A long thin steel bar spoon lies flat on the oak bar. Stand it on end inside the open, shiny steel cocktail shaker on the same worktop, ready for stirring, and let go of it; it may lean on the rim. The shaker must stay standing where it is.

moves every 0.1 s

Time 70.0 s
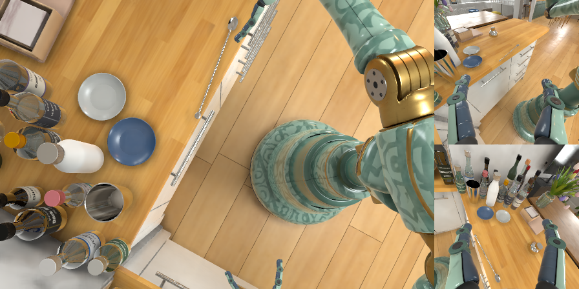C586 R504657314418547467448461576083t500451596i500549597e556694349 L519692204479538590598502522083t500550596i500451597e582707157

R502499500 L501499500
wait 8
R501501499t500501500i500499500
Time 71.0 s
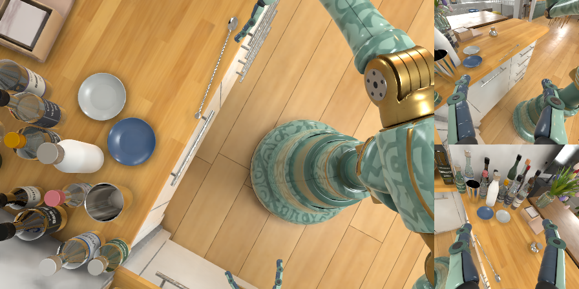C586 R504657314418547467448461576083t500451596i500549597e556694349 L519692204479538590598502522083t500550596i500451597e582707157

R500507498502500498500t500508499i500489497
R500515498503499496500t500512496i500488496
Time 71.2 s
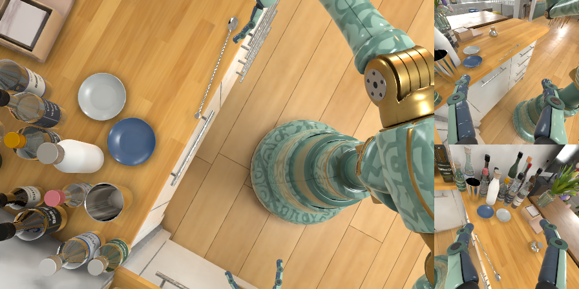C586 R504659314419549468447461575076t500455596i500542597e556694349 L519692204479538590598502522083t500550596i500451597e582707157

R498526497505498493500t500511494i500489493
R497535495508498491500t500510492i500488490
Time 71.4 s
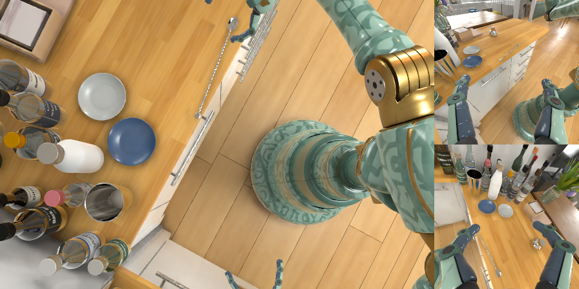C586 R503666313423555469443461572061t500463592i500535592e556697348 L519692204479538590598502522083t500550596i500451597e582707157

R497540494508498490500t500513491i500489491
R497540495508497489500t500511493i500490494
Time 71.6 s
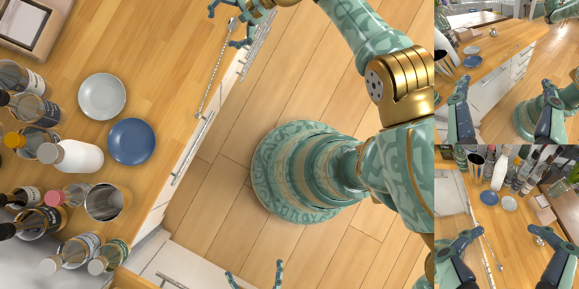C586 R502675312428563471439461569045t500471587i500527586e558700347 L519692204479538590598502522083t500550596i500451597e582707157

R497540495508497489500t500508496i500490497
R496540495508497490500t500509498i500489499
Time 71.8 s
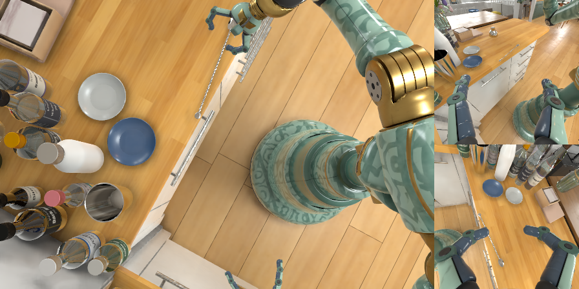C586 R501684311434570474434462565035t500476585i500522585e560702347 L519692204479538590598502522083t500550596i500451597e582707157

R496540495508497489500t500513498i500496498
R497540495508496489500t500518494i500487493
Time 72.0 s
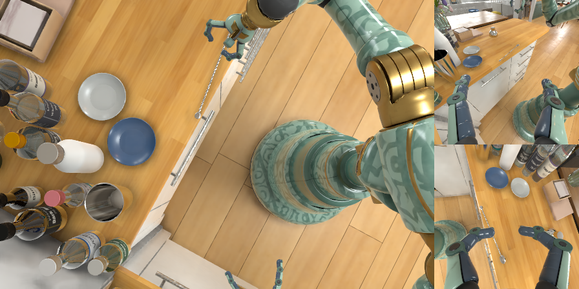C586 R500693310441577477429464561023t500484583i500518584e562704347 L519692204479538590598502522083t500550596i500451597e582707157

R497540496507496489500t500499500i500496500
R497540496507496489500t500495502
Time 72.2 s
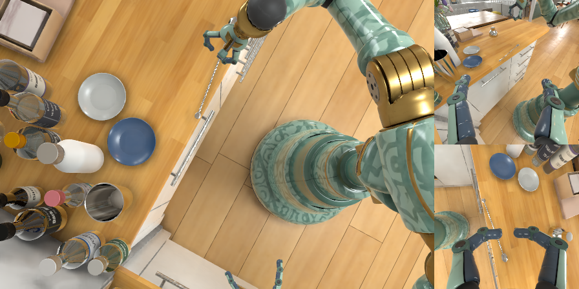C586 R499703309448583479424467557015t500487582i500513582e563704347 L519692204479538590598502522083t500550596i500451597e582707157

R497540496507496489500t500495503
R497540496507496488500t500501500i500496499
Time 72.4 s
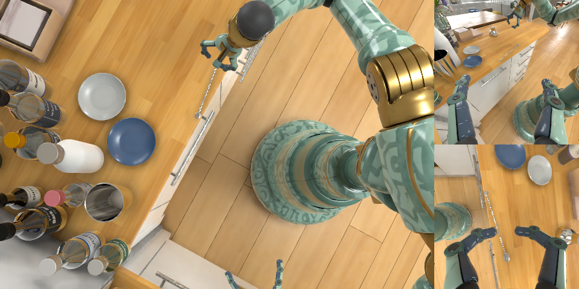C586 R498712308457588482420471553019t500484584i500514584e563703347 L519692204479538590598502522083t500550596i500451597e582707157

R497540496507496488500t500511494i500483490e492496500
R498540496507496488500t500501500i500501501e489498497
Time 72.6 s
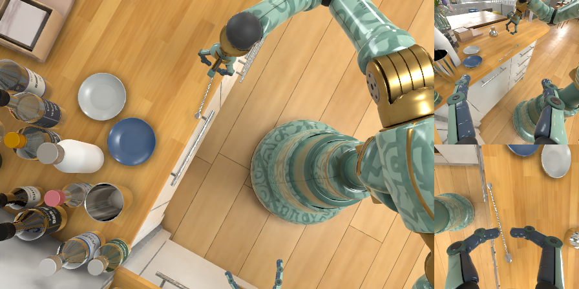C586 R498719308463592485417475549011t500487583i500509582e562702347 L519692204479538590598502522083t500550596i500451597e582707157

R498541496507495488500i500505503e487500495
R498541497507495487500e486504492
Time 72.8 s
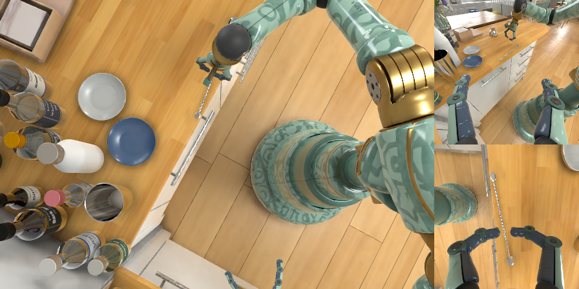C586 R497731307475596490412482544013t500487583i500511584e559702346 L519692204479538590598502522083t500550596i500451597e582707157

R499540498506495487500e485510488
R499539498506495487500
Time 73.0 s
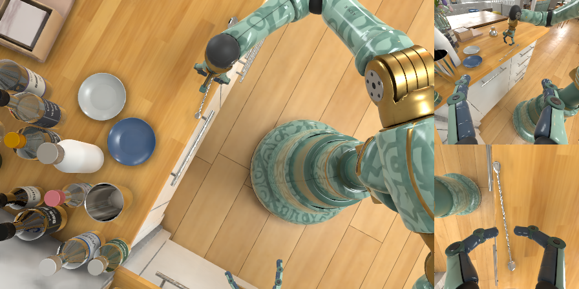C586 R497740306485599494409489540017t500486584i500513585e556704344 L519692204479538590598502522083t500550596i500451597e582707157

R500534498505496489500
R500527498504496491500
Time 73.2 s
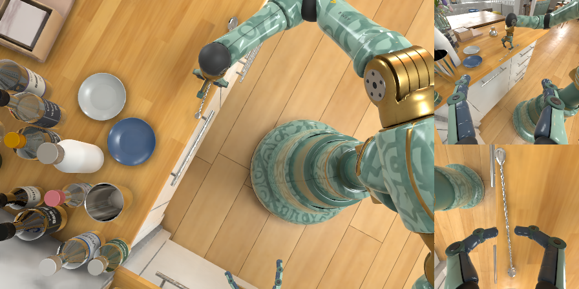C586 R496747306494600497407495537017t500485584i500513585e554707341 L519692204479538590598502522083t500550596i500451597e582707157

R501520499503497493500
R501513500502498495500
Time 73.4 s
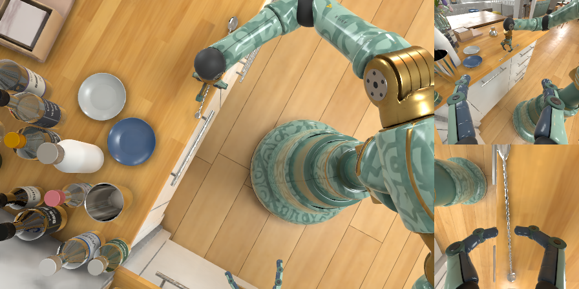C586 R496751306499600499406499535017t500485584i500513585e552709339 L519692204479538590598502522083t500550596i500451597e582707157

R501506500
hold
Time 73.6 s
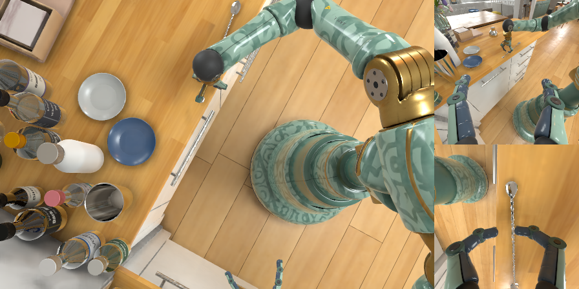C586 R496752306500600500406500534017t500485584i500513585e551709338 L519692204479538590598502522083t500550596i500451597e582707157

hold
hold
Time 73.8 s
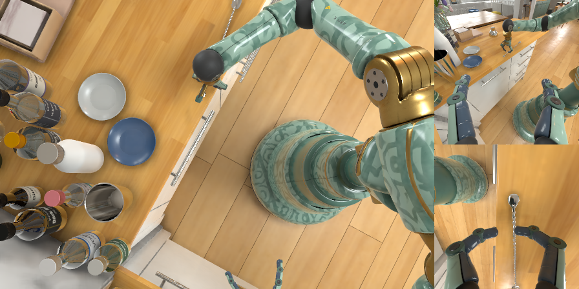C586 R496752306500600500406500534017t500485584i500513585e551709338 L519692204479538590598502522083t500550596i500451597e582707157

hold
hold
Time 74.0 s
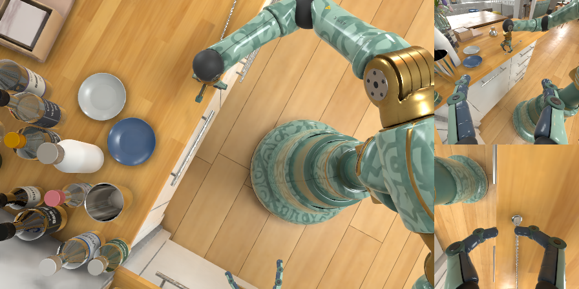C586 R496752306500600500406500534017t500485584i500513585e551709338 L519692204479538590598502522083t500550596i500451597e582707157

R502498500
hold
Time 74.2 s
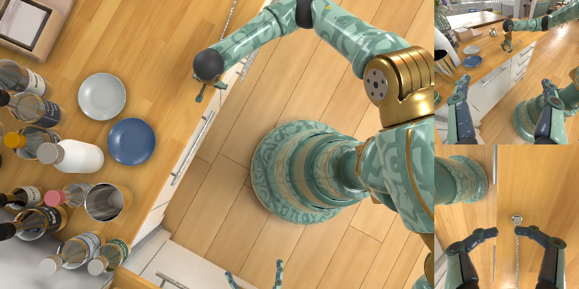C586 R496752306500600500406500535017t500485584i500513585e551709338 L519692204479538590598502522083t500550596i500451597e582707157

hold
hold
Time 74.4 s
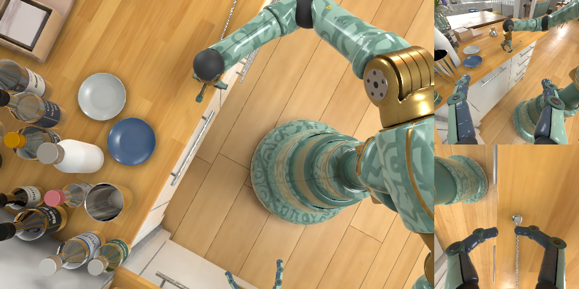C586 R497752306500600500406500535017t500485584i500513585e551709338 L519692204479538590598502522083t500550596i500451597e582707157

R502500508
R503501517
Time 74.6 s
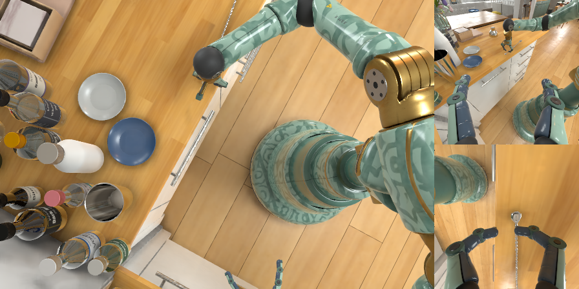C586 R497752308500600500406500534017t500485584i500513585e552709339 L519692204479538590598502522083t500550596i500451597e582707157

R504502524
R504504527e509493509
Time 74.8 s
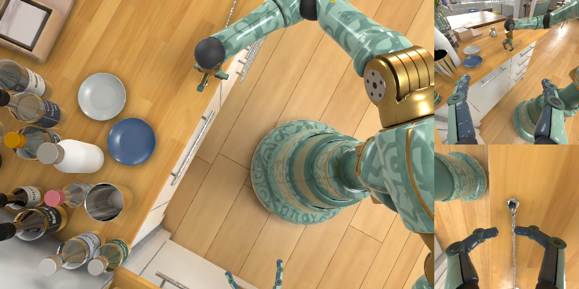C586 R497753314500600500406500534017t500485584i500513585e554706341 L519692204479538590598502522083t500550596i500451597e582707157

R504506526501500500500e508495507
R504507521e506496505
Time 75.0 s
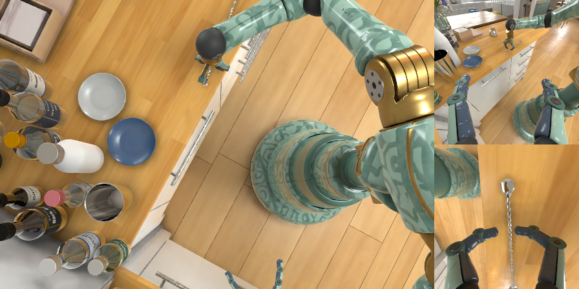C586 R498754318500600500406500534017t500485584i500513585e556705343 L519692204479538590598502522083t500550596i500451597e582707157

R503509514
R502509508
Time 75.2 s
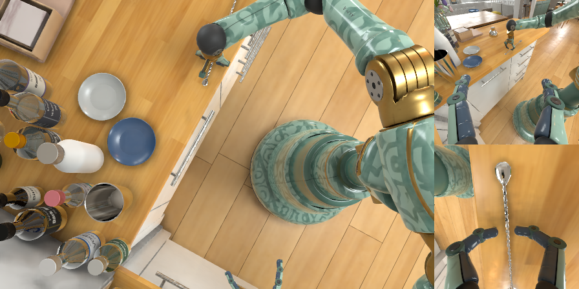C586 R498757322500600500406500534017t500485584i500513585e557705344 L519692204479538590598502522083t500550596i500451597e582707157

R502508503
R501506500
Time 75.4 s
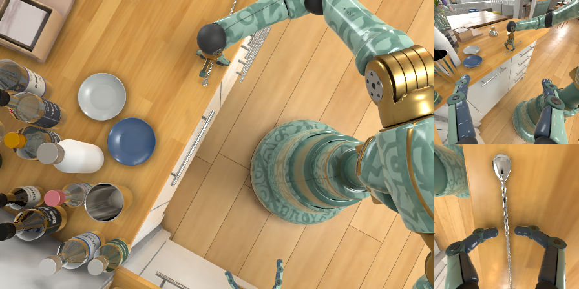C586 R498758322500600500406500534017t500485584i500513585e557705344 L519692204479538590598502522083t500550596i500451597e582707157

R501505499
R501505500
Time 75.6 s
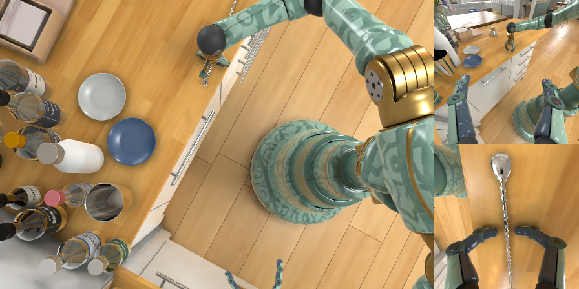C586 R498760322500600500406500534017t500485584i500513585e557706343 L519692204479538590598502522083t500550596i500451597e582707157

hold
R502501500
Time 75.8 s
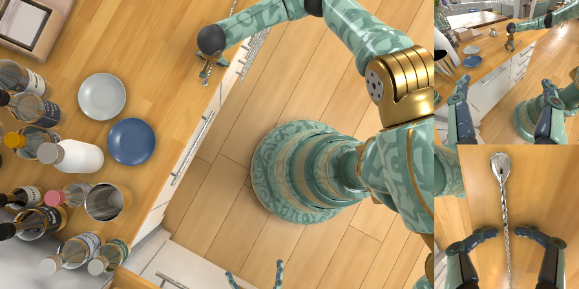C586 R498760322500600500406500534017t500486584i500513584e557706343 L519692204479538590598502522083t500550596i500451597e582707157

Rt500500501i500501501
hold
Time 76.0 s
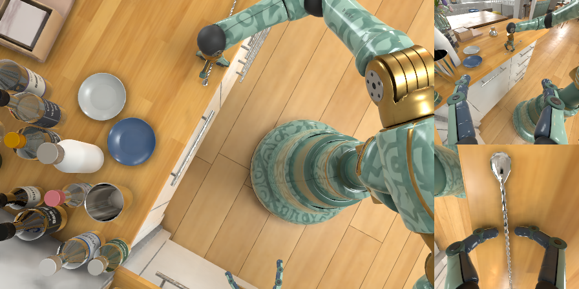C586 R498760322500600500406500534017t500486584i500513584e557706343 L519692204479538590598502522083t500550596i500451597e582707157

hold
R502502500
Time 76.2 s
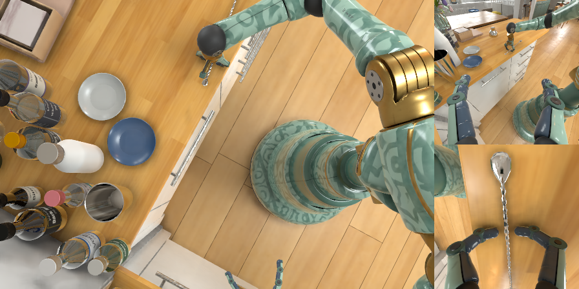C586 R498760322500600500406500534017t500486584i500514584e557706343 L519692204479538590598502522083t500550596i500451597e582707157

R501504500t500505501i500496501
Rt500504501
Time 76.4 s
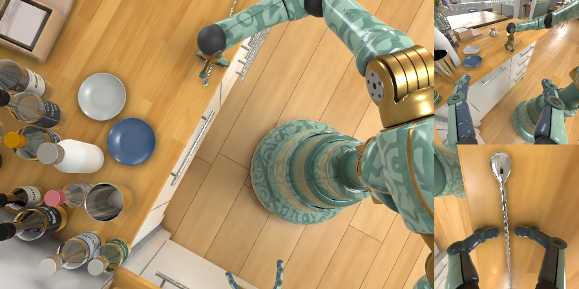C586 R498760322500600501406499534014t500488583i500513584e557706343 L519692203479538590598502522083t500550596i500451597e582707157

hold
R502504500t500502501i500496501
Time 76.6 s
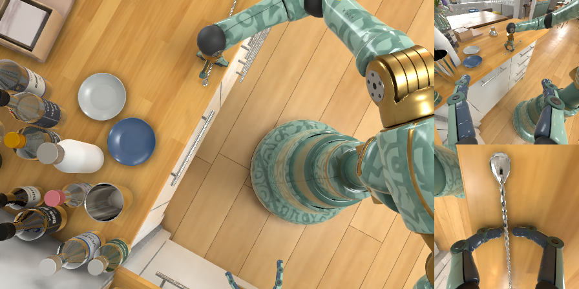C586 R498760322500600501406499534010t500490583i500511583e557706343 L519692203479538590598502522083t500550596i500451597e582707157

Ri500496501
Rt500502501
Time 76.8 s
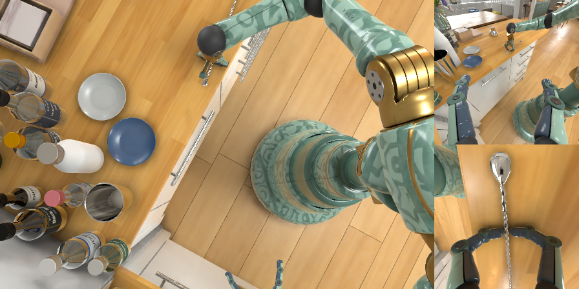C586 R498760322500600501406499534006t500491583i500508583e557706343 L519692203479538590598502522083t500550596i500451597e582707157

Rt500502502i500497502
Rt500502502i500497502
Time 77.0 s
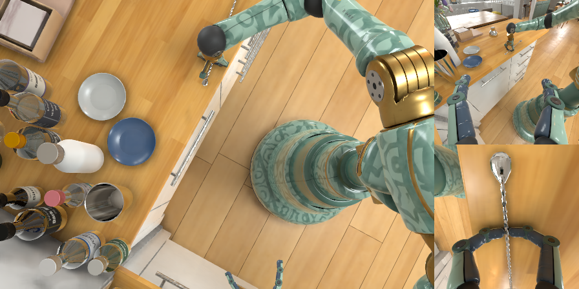C586 R498760322500600501406499534004t500493583i500507583e557706343 L519692203479538590598502522083t500550596i500451597e582707157

Rt500502502i500497502
Rt500498501i500501501
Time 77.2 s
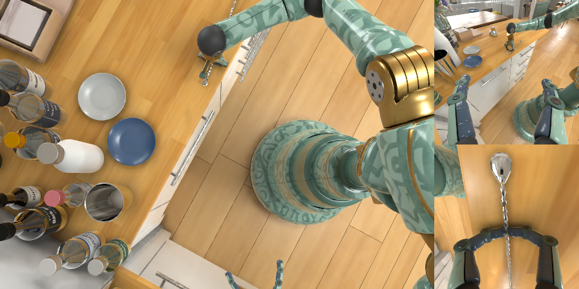C586 R498760322500600501406499534002t500493583i500506583e557706343 L519692203479538590598502522083t500550596i500451597e582707157

Rt500506496i500489493
Rt500513489i500480481
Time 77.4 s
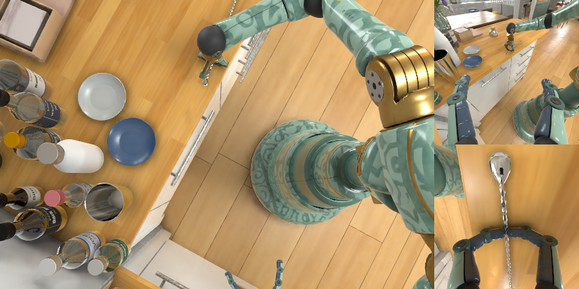C586 R498760322500600501406500534000t500494581i500505582e557706343 L519692203479538590598502522083t500550596i500451597e582707157

Rt500517485i500477474
hold
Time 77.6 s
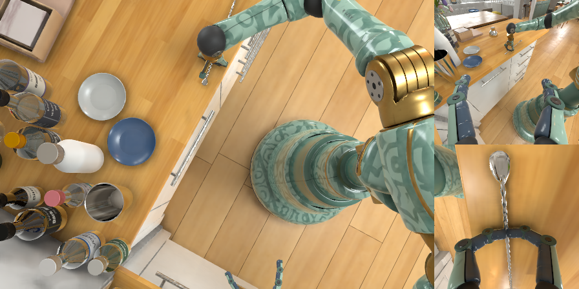C586 R498760322499600501406499534000t500496581i500505581e557706343 L519692204479538590598502522083t500550596i500451597e582707157

Rt500516487i500476475
hold
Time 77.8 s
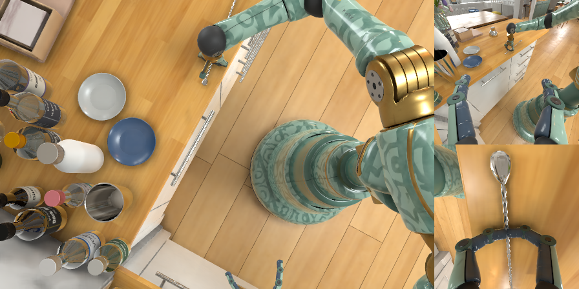C586 R498760322499600501406499534000t500496581i500505582e557706343 L519692203479538590598502522083t500550596i500451597e582707157

Ri500476474
R502502500
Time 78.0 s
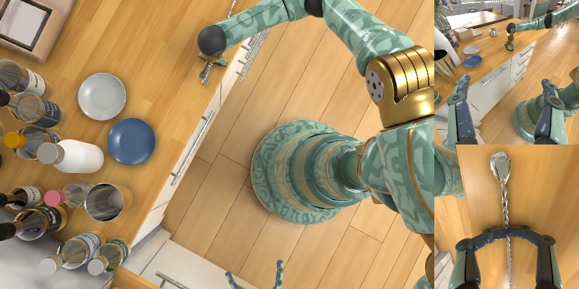C586 R498760322499600501406499534000t500496581i500505582e557706343 L519692203479538590598502522083t500550596i500451597e582707157

R502496500498500500500
R502488500497500500500t500515485i500476472
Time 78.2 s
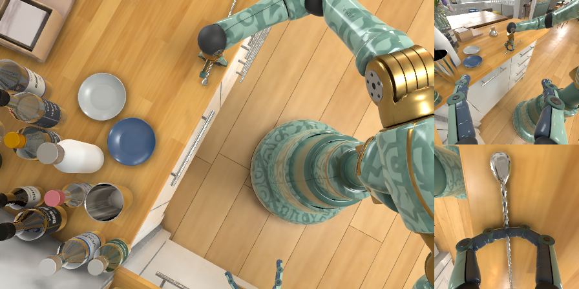C586 R498759322499600499406500534000t500496582i500505583e557706343 L518692204479538590598502522083t500550596i500451597e582707157

R501478500496500501500
R500471499494501502500e503489508
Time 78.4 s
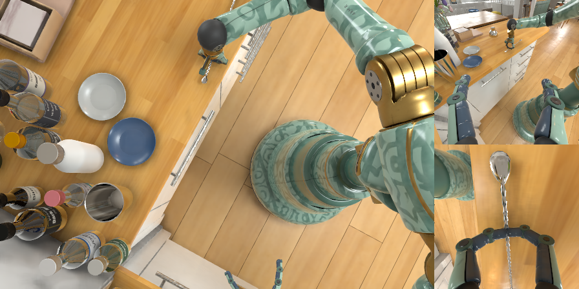C586 R498754322498600495406500535000t500496582i500504583e558703345 L519692204479538590598502522083t500550596i500451597e582707157

R500467497492502503500e503490507
R498466495491503503500
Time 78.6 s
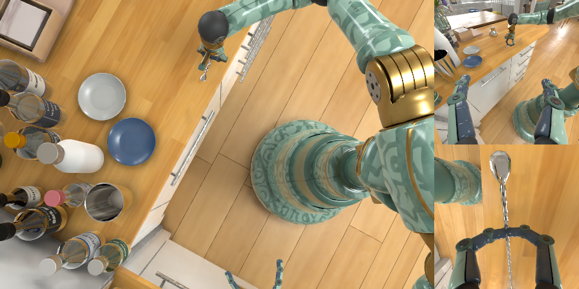C586 R497746321496599489407500536000t500496582i500504583e559701347 L519692204479538590598502522083t500550596i500451597e582707157

R496465492491504504500
R495465490490504504500
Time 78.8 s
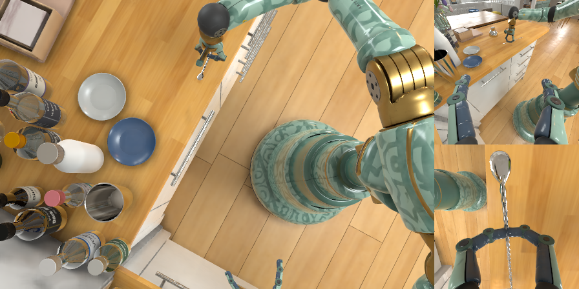C586 R496739319492598482408500539000t500496582i500504583e559699348 L519692204479538590598502522083t500550596i500451597e582707157

R494467488491505504500
R494470487492506504500
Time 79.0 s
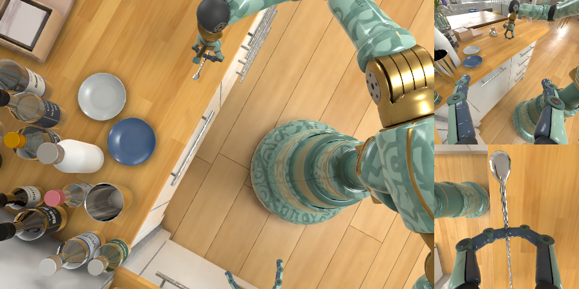C586 R494732316488596476410500543000t500496582i500504583e559697349 L519692204479538590598502522083t500550596i500451597e582707157

R494475488493505504500
R496482491494504503500i500476470
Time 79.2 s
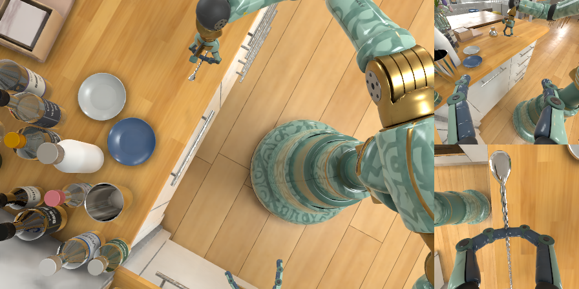C586 R493727314485595471411500546000t500496582i500504583e558697349 L519692204479538590598502522083t500550596i500451597e582707157

R498490494
R500496498
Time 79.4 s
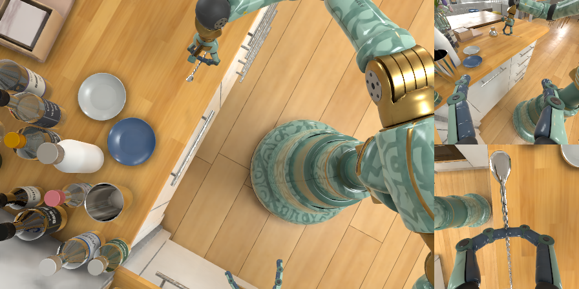C586 R492726313484594470412500547000t500496582i500504583e557697348 L519692204479538590598502522083t500550596i500451597e582707157

hold
hold
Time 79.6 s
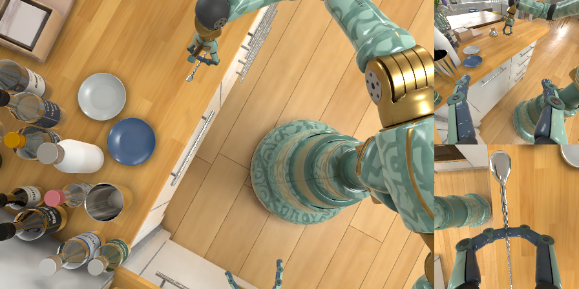C586 R492726313484594470412500547000t500496582i500504583e557697348 L519692204479538590598502522083t500550596i500451597e582707157

hold
hold
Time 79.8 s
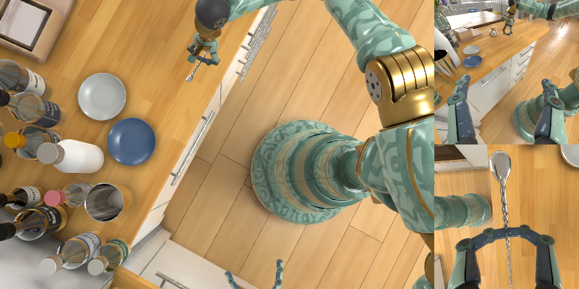C586 R492726313484594470412500547000t500496582i500504583e557697348 L519692204479538590598502522083t500550596i500451597e582707157

hold
R502500499
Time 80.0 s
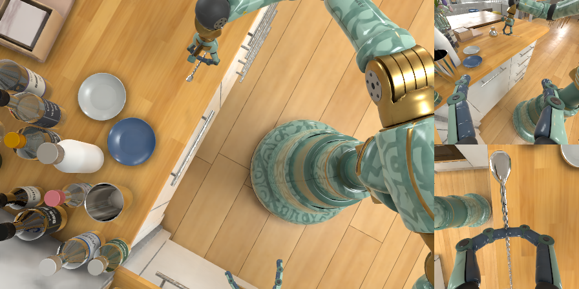C586 R492726313484594470412500547000t500496582i500504583e557697348 L519692204479538590598502522083t500550596i500451597e582707157

hold
R502499500
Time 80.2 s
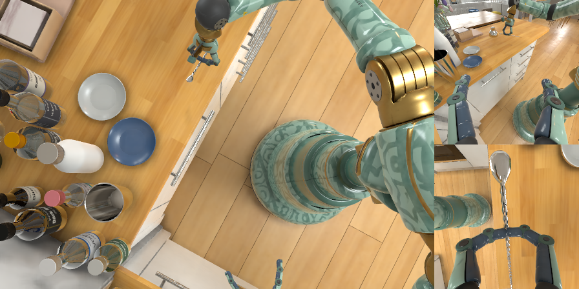C586 R492726313484594470412500547000t500496582i500504583e557697348 L519692204479538590598502522083t500550596i500451597e582707157

hold
R502498500500501500500
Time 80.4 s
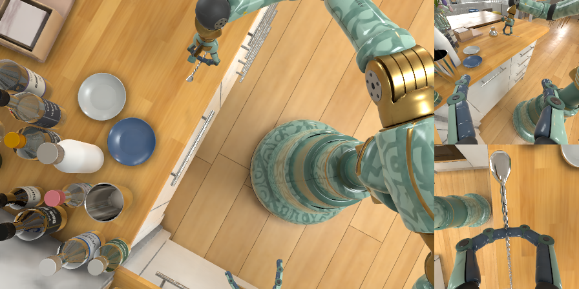C586 R492726313484594470412500547000t500496582i500504583e557697348 L519692204479538590598502522083t500550596i500451597e582707157

R501491499498501501500e499502499
R500481497496501503500e499501499
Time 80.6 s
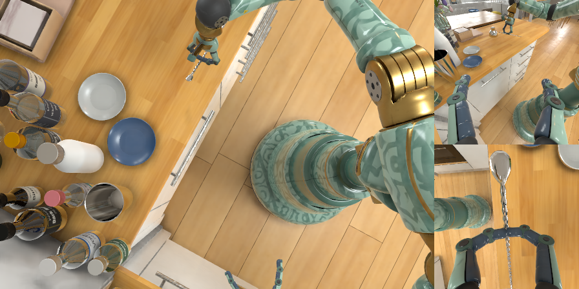C586 R492723313483593468412500548000t500496582i500504583e557697348 L519692204479538590598502522083t500550596i500451597e582707157

R499469495493502505500e498498500
R498458492489503506500
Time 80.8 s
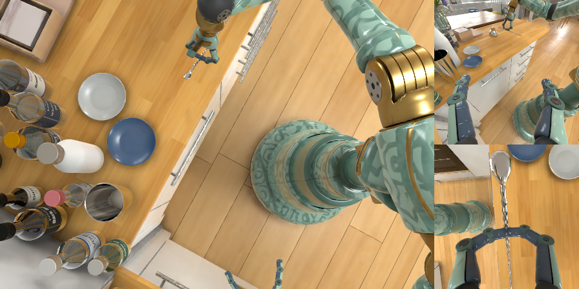C586 R491716311478590463413500550000t500496582i500504583e557697348 L519692204479538590598502522083t500550596i500451597e582707157

R496449488487504508500
R494445485485505509500
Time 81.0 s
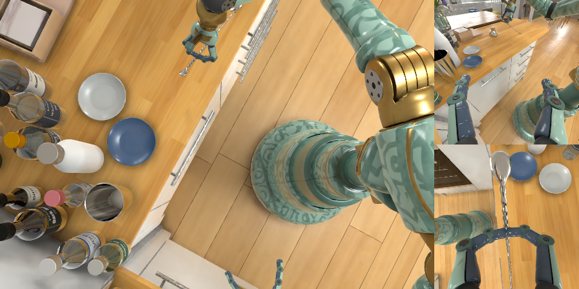C586 R490704308471584454415500553000t500496582i500504583e556696348 L519692204479538590598502522083t500550596i500451597e582707157

R492445481484505510500
R491446477484505511500
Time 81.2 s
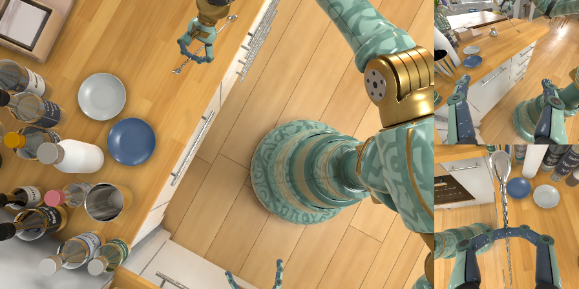C586 R487692304463575446417500556000t500496582i500504583e553694348 L519692204479538590598502522083t500550596i500451597e582707157

R489448473484505511500
R486451470483505512500e479493491
